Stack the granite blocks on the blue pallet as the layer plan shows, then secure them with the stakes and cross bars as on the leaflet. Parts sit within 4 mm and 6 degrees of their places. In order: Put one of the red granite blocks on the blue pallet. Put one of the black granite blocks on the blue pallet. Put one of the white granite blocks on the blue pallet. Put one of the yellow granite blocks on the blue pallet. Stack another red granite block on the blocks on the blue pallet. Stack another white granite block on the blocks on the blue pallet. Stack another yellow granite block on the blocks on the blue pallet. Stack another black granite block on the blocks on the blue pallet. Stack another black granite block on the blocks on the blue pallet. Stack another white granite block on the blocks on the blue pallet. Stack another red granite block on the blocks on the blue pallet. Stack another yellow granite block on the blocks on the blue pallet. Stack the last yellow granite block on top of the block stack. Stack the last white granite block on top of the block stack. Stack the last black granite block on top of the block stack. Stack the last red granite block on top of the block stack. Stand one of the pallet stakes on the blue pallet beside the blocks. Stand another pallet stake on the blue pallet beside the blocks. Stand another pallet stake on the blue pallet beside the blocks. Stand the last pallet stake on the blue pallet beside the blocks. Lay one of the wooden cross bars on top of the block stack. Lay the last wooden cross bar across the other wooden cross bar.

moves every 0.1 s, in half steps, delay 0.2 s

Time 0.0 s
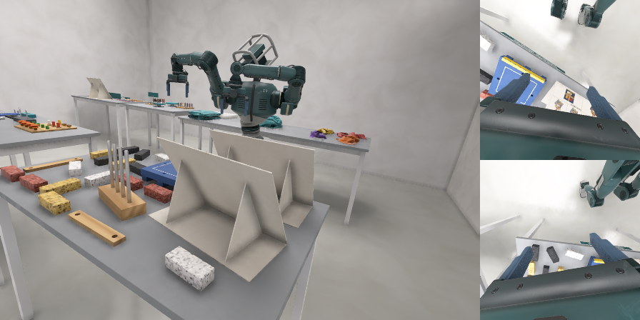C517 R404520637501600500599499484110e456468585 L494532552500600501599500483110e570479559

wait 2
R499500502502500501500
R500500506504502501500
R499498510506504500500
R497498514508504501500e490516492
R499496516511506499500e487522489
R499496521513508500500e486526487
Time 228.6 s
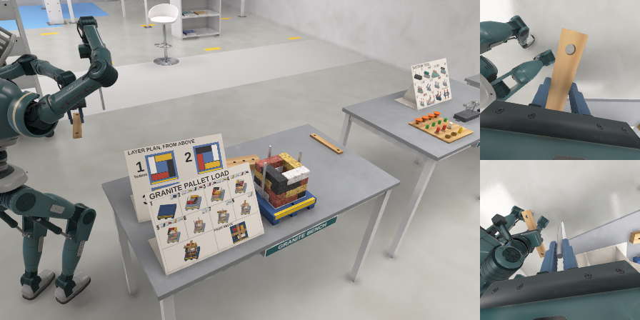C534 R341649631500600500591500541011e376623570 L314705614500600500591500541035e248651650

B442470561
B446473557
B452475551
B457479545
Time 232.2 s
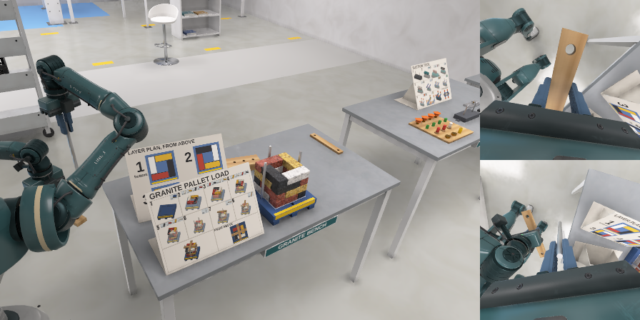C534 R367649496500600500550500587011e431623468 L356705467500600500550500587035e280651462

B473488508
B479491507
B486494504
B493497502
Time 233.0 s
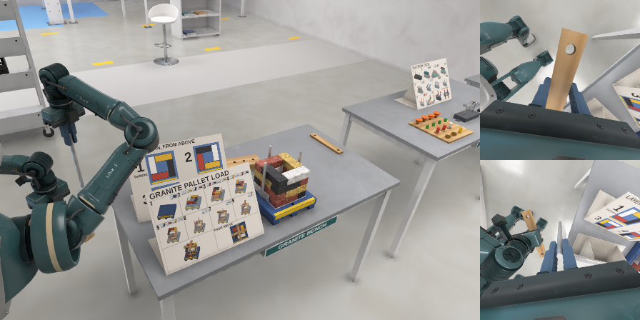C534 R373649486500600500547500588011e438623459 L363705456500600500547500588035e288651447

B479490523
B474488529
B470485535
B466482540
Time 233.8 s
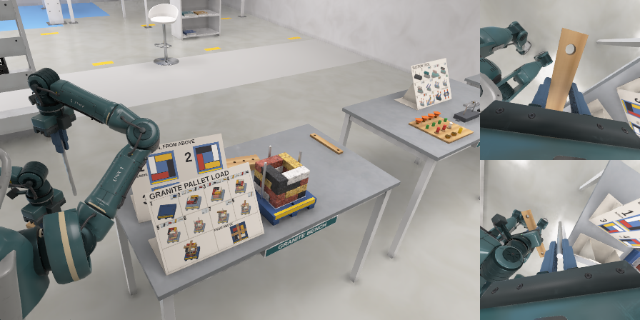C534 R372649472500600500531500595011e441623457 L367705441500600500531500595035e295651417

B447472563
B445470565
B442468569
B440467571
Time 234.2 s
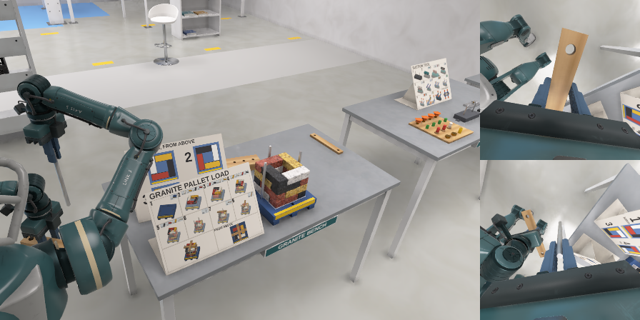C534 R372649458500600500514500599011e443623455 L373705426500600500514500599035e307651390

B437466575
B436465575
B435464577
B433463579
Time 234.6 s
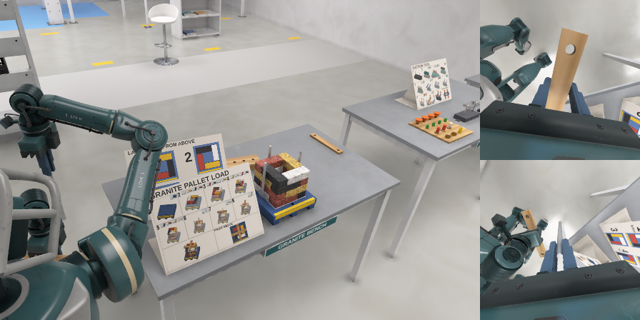C534 R376649441500600500493500600011e446623453 L383705411500600500493500600035e327651361

B433463581
B432462581
B433462580
B433463580
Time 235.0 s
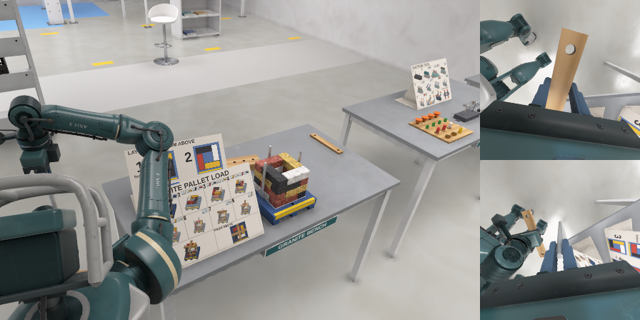C534 R386649423500600500467500594011e449623453 L401705395500600500467500595035e355651335

B433463579
B434464578
B435464578
B437466575
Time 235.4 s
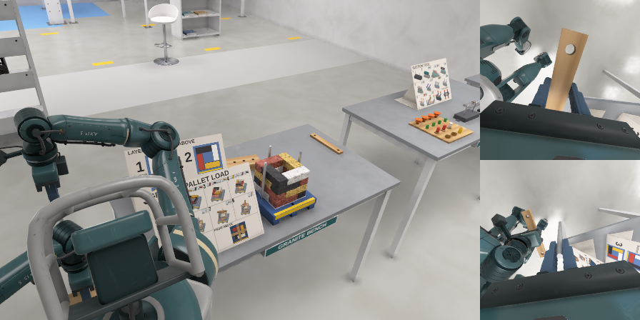C534 R398649409500600500446500584011e453623453 L419705386500600500447500585035e389651317

B440467571
B442468569
B445470566
B447472562
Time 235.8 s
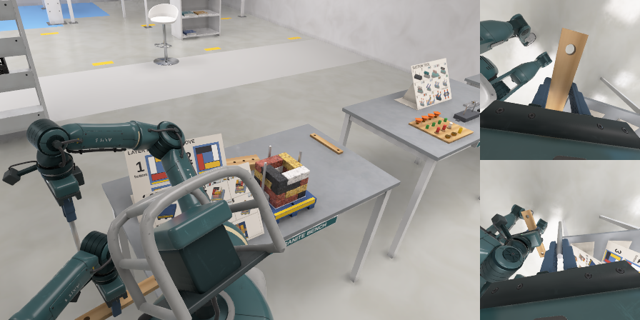C534 R410649401500600500431500573011e456623454 L435705381500600500432500573035e422651307

B450474559
B454476554
B458478550
B461480545
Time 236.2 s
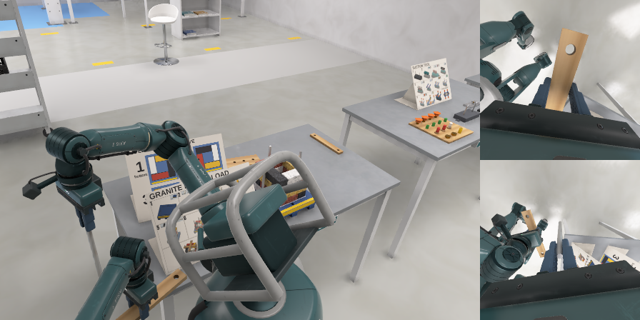C534 R423649395500600500420500559011e459623455 L451705380500600500420500560035e450651304

B466483540
B470485535
B474487530
B479490524
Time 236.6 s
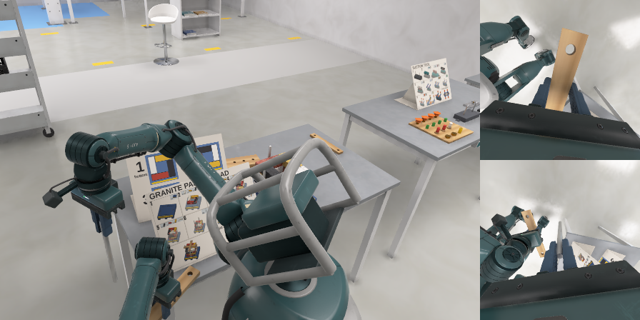C534 R433649391500600500412500548011e460623456 L463705381500600500412500548035e470651305

B484493518
B489495512
B494497507
B497498502
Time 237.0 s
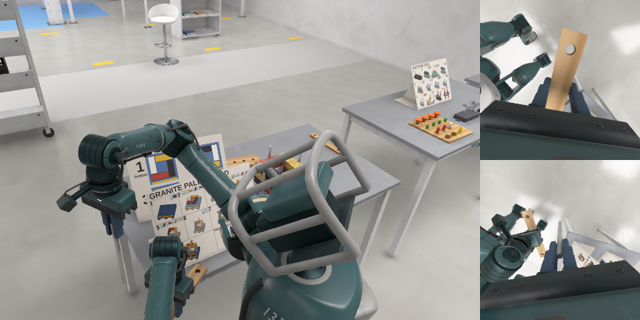C534 R438649391500600500410500543011e461623457 L468705382500600500410500543035e479651307

B494497498
B487493494
B479488492
B472484489
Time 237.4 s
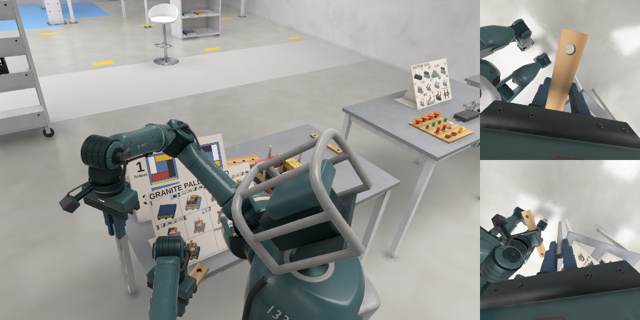C534 R439650393500600501410500543011e463623459 L470705384500600500410500543035e481651309

B465481487
B460478484
B454475482
B449472480
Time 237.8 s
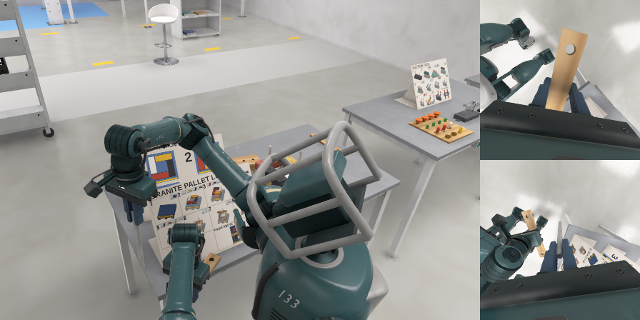C534 R449650406500600500411500546011e477623474 L479705396500600500411500546035e489651324

B445470479
B442468477
B439467476
B437466475
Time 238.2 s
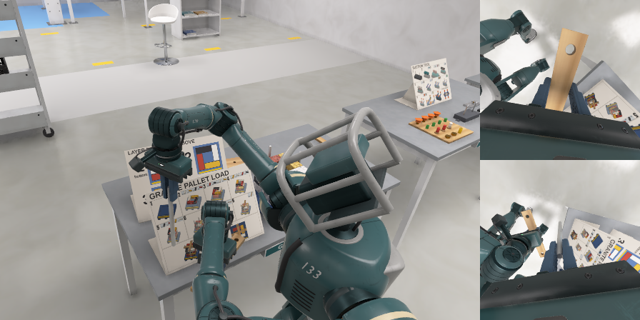C534 R471649434500600500414500552011e501623498 L500705422500600500414500552035e504651347

B434464475
B433464474
B435465475
B437466475
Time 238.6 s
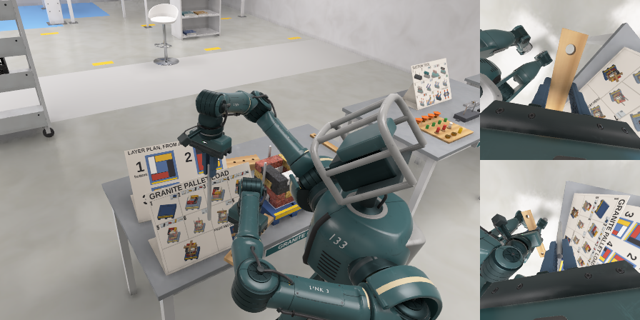C534 R496649463500600500418500558011e531623524 L525705449500600500419500558035e523651373

B439467476
B441468477
B445470478
B450472480
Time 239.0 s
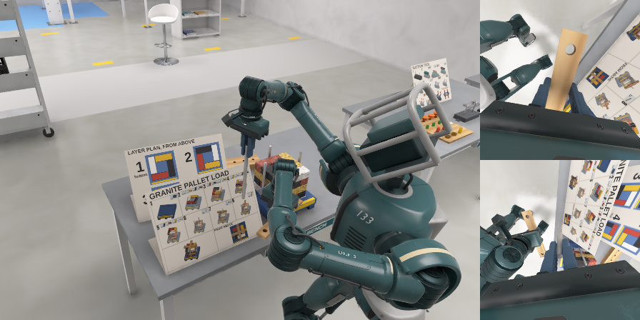C534 R523649488500600500423500563011e562623546 L550705472500600500423500564035e543651397

B455475482
B460478484
B466481487
B472485489
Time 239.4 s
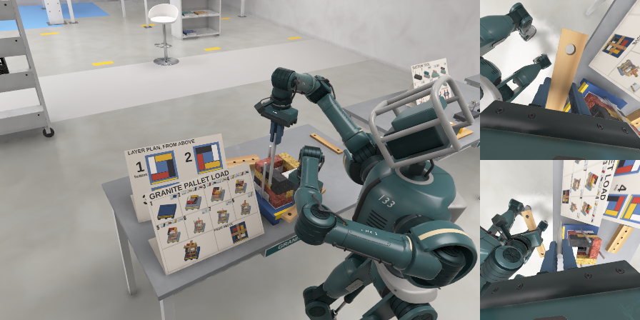C534 R544649506500600500426500567011e586623562 L570705489500600500426500568035e559651414

B479489492
B487492495
B494496498
hold
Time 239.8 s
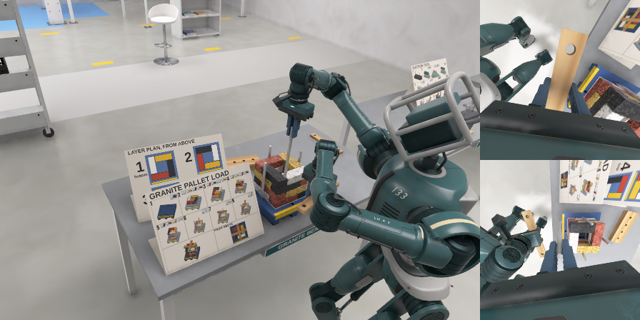C534 R555649514500600500428500569011e598623569 L580705496500600500428500569035e567651421

hold
hold
hold
hold
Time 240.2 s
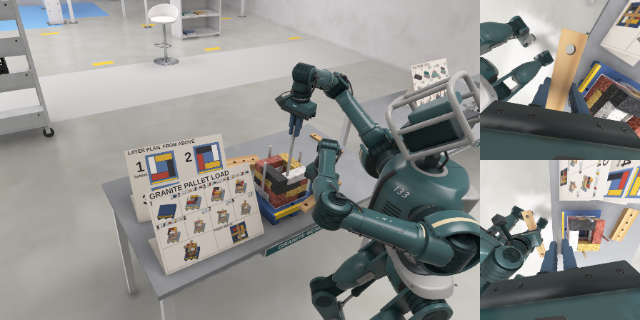C534 R554649514500600500428500569011e598623569 L580705496500600500428500569035e567651422

B500497495
B499492483
B497485468
B495479454
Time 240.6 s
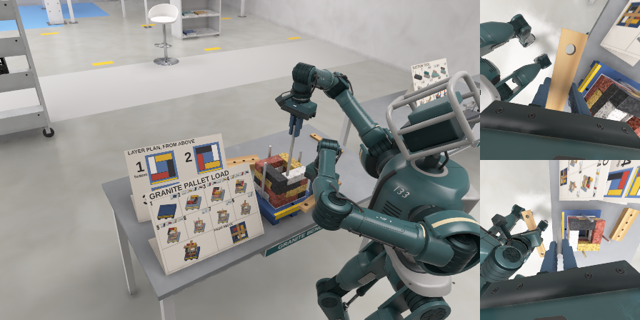C534 R555649517500600501429500571011e600623571 L581705498500600500429500571035e566651424

B494473443
B493469435
B492467429
B492465425
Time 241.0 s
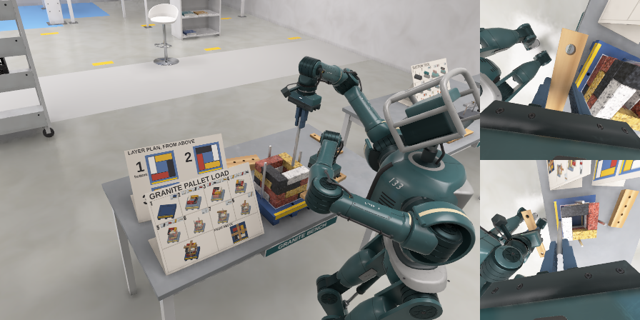C534 R566649538500600500439500579011e620623589 L589705516500600500439500579035e564651449

B492465424
B492466427
B492469433
B494473442
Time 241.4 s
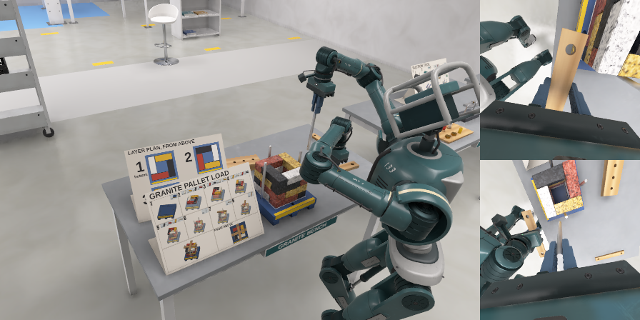C534 R588649570500600500457500591011e652623607 L606705543500600500458500591035e568651483

B495478452
B497484465
B498491479
hold
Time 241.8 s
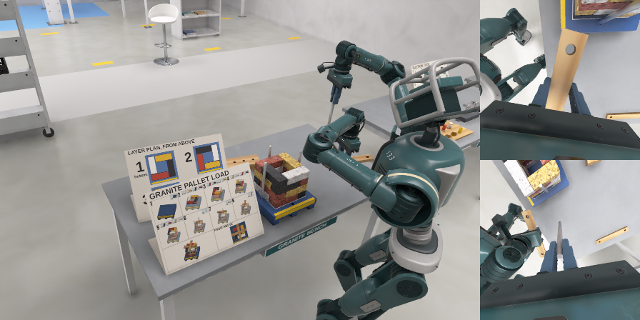C534 R609649589500600500473500596011e676623615 L623705561500600500473500596035e574651504

hold
hold
hold
hold
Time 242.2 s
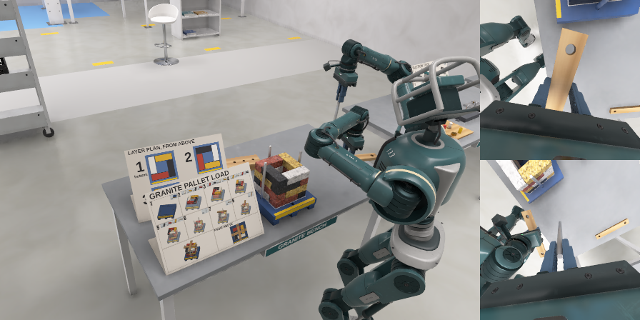C534 R612649591500600500475500597011e678623616 L625705562500600500475500597035e574651506

L489498491500498500500
Re503492495 L473496481
L447490465500494500500
L428486447500492500500
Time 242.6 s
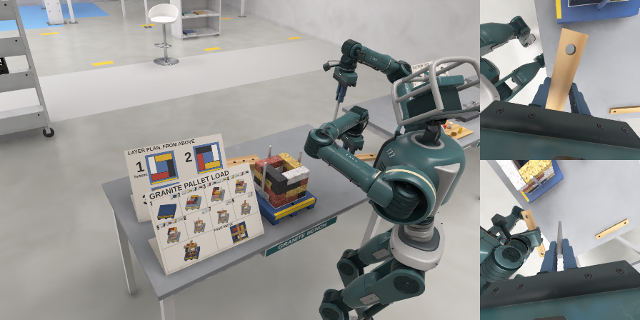C534 R612649592500600500475500597011e678623615 L623705561500600500474500597035e572651504

R500502500 L410482434500492500500
L399482427498492500500
L397482425498490500500
R500500498 L399482427500490500500
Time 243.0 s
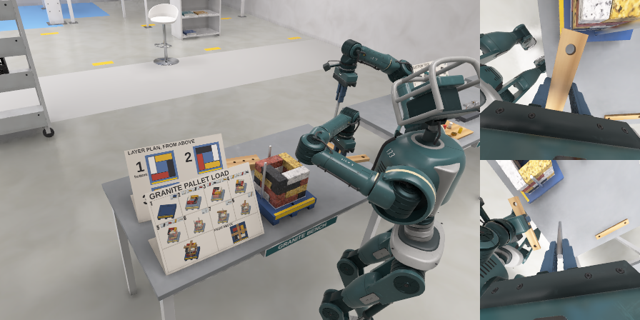C534 R612650592500600500475500597011e679622615 L605701548500600500469500595035e560650487

R494502487500498500500e495488493 L399480427500490500500
R482504472502496500500e484482486 L397480427498490500500
R465510448502492500500e463478479 L397480425498490500500
R450518426500488500500e442480474 L399482425498490500500
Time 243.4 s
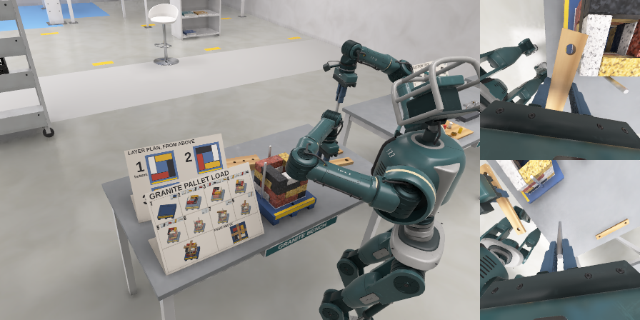C534 R611650589500600501473499596011e677620614 L583697533500600500462500592035e552650464

R439522407500486500500e427478466 L399482427500490502500
R432524398500486500500e417478457 L397480425500490502500
R429524395498484500500e412482449 L397480425500490500500
R431524396498484500500e414488445 L399482427498490500500
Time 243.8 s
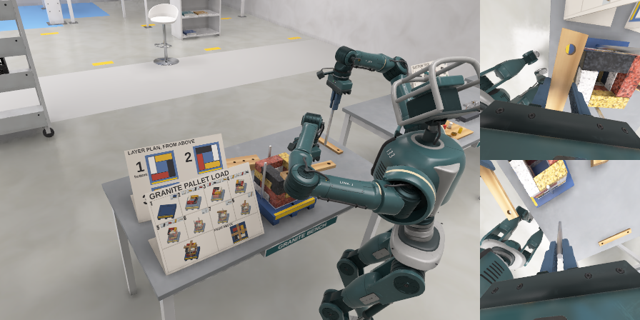C534 R599655571501600501465499594011e663616607 L562694518500600500456499590035e552651443

R432524398500484502500e415494437 L401482429498490500500
R430524399500484502500e416498431 L403482428498490500500
R434524402500486502500e422504430 L412484435500490500500
R440528413498488500500e430508433 L426486447500492500500
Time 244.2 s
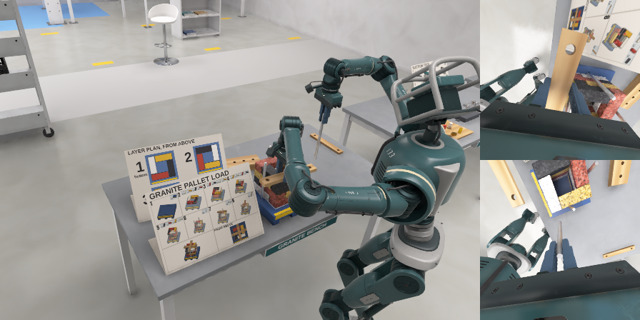C534 R587659552501600501455500589011e645614594 L543690505500600500450500587035e554652430

R455542435498490500500 L451490464
R470560460500492502500 L471494480498498502500
R483588476500496502500e466540501 L487496492
R488610484 L496498499500498500500
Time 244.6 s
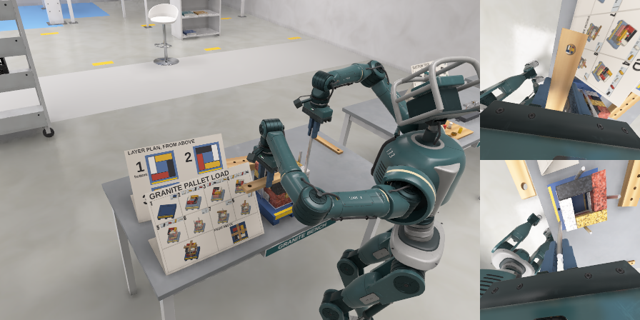C534 R575669535501600500447500585011e633617583 L529688494500600500446500584035e555652426

R488616487498498500500
R489604491
R486580504500498500500
R482552519
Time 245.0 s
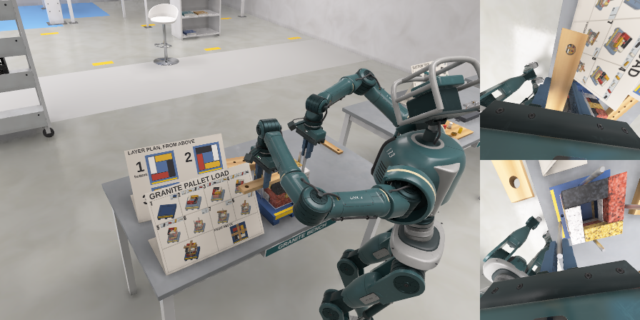C534 R573691532500600500446500584011e626627585 L529688494500600500445500584035e555652426

R479526525
R483512524
R490502515
R497500508502500502500
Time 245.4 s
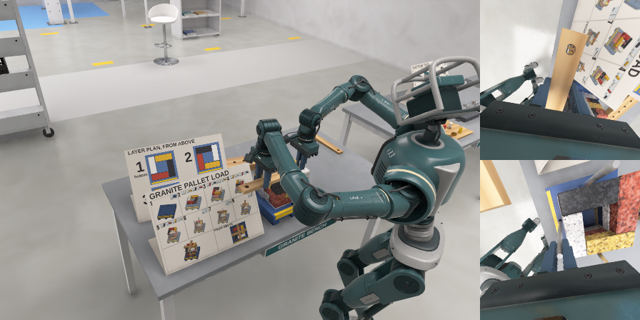C534 R569699535500600500446500584011e624632586 L529688494500600500445500584035e555652426

hold
hold
hold
R500500502504500501500
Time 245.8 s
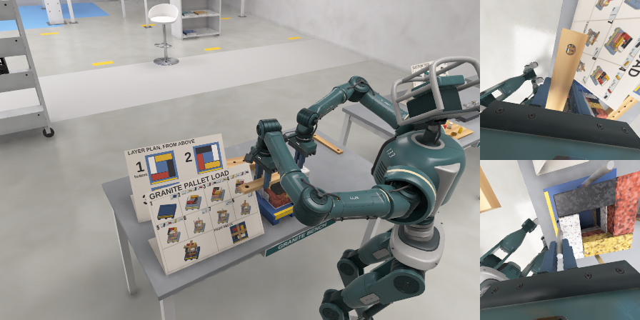C534 R569699536501600499446502584011e625632587 L529688494500600500445500584035e555652426

R502504498506500501500
R503506495506500499500
R503508495
R502508498502500500500
R502510498
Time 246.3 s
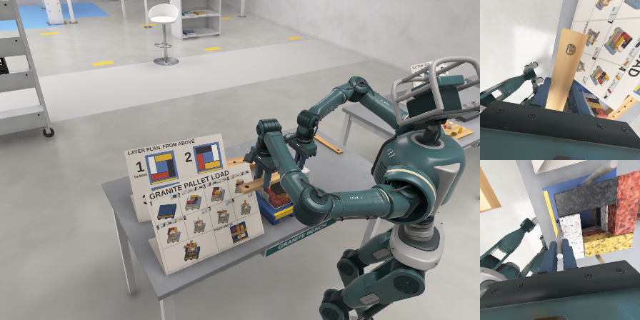C534 R570701535501600501446499584011e624632585 L529688494500600500446500584035e555652426

R500510500
R500510500
R500512500
R500516500
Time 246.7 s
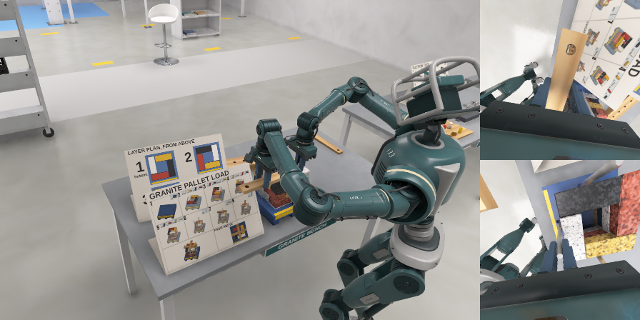C534 R570702535501600502446499584011e623633585 L529688494500600500446500584035e555652426

R500500500
hold
hold
hold
